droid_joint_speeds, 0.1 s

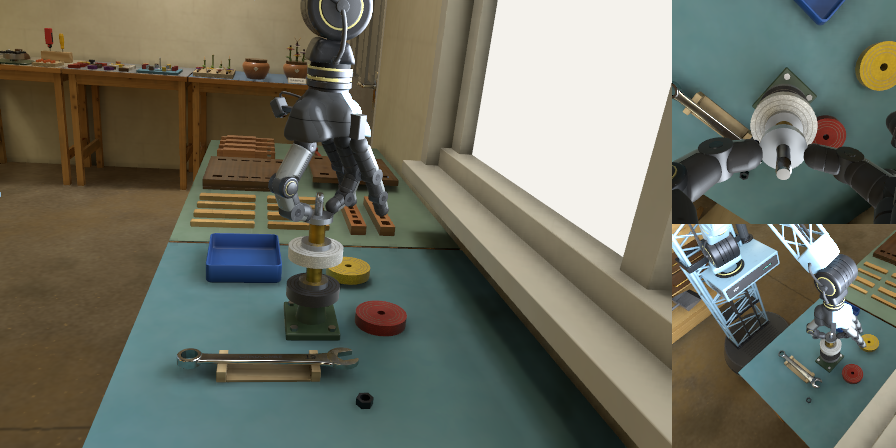R joints 6 27 8 104 -5 51 -36, 700 0 179, -1 0 -100, 77 64 0, 35, tips 0 -31 159, 30 101 173, 0 27 160, -30 106 171. Torso joints 471. Camera 617 -749 441, 14 93 -34, 99 -12 8

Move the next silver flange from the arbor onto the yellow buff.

[0.01, -0.10, 0.01, -0.08, 0.02, 0.18, -0.02, 0.89, 0.000, 0.000, 0.000, 0.000, 0.000, 0.000, 0.000, 0.000, 0.000, 0.000, 0.000, 0.000, 0.000]
